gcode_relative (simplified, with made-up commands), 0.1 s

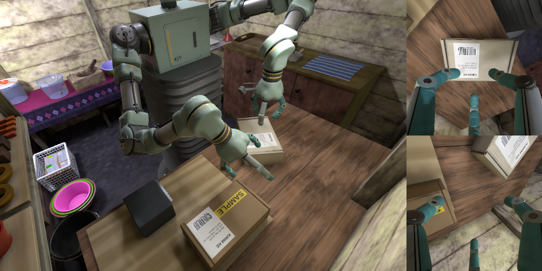R 603 -129 979, 34 48 -81, 47 66 59, 122, tips 0 -69 147, 59 34 147, -59 34 147. L 488 66 992, 0 0 -100, -100 10 0, 61, tips 0 39 146, 33 -19 147, -33 -19 146. Base. Camera 809 -439 1435, -60 42 -68, 62 78 -6

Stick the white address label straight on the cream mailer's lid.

T1 G91 G1 X0.0 Y0.0 Z0.0 A0.0 B0.0 C0.0 S134.4
T2 G91 G1 X0.0 Y3.6 Z7.0 A0.0 B0.0 C0.0 S72.4
